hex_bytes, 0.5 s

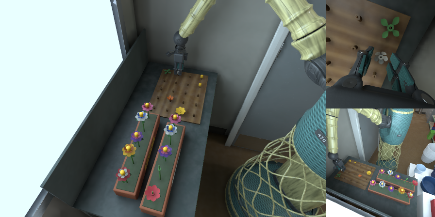R 89 851 1023, -1 100 0, 26 0 97, 47. Base. Camera 912, -1 78 63, 100 2 0

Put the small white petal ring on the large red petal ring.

801808882800800800959800800800
